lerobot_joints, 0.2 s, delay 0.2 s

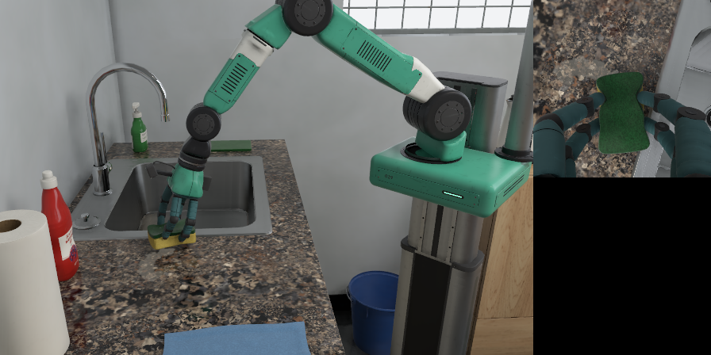R joints 37 49 95 9 17 72, 559 -355 960, 30 -16 -94, -46 -89 1, 39, tips 18 -28 146, 18 27 146, -18 30 146, -18 -30 147. Torso joints 901. Camera 1153 463 1489, -69 -62 -38, -67 74 0
{"j1.pos": 36.5, "j2.pos": 49.0, "j3.pos": 94.6, "j4.pos": 9.5, "j5.pos": 16.6, "j6.pos": 72.0, "grip.pos": 31, "thumb_x.pos": 18.2, "thumb_y.pos": -28.4, "thumb_z.pos": 146.4, "index_x.pos": 18.4, "index_y.pos": 26.5, "index_z.pos": 146.4, "middle_x.pos": -18.4, "middle_y.pos": 30.5, "middle_z.pos": 146.4, "ring_x.pos": -18.4, "ring_y.pos": -30.2, "ring_z.pos": 146.9, "t1.pos": 900.5}

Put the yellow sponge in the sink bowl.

{"j1.pos": 38.2, "j2.pos": 45.1, "j3.pos": 97.8, "j4.pos": 5.8, "j5.pos": 15.5, "j6.pos": 78.2, "grip.pos": 21, "thumb_x.pos": 18.3, "thumb_y.pos": -26.4, "thumb_z.pos": 146.4, "index_x.pos": 18.4, "index_y.pos": 23.7, "index_z.pos": 146.3, "middle_x.pos": -18.4, "middle_y.pos": 27.5, "middle_z.pos": 146.4, "ring_x.pos": -18.4, "ring_y.pos": -26.7, "ring_z.pos": 145.9, "t1.pos": 900.6}
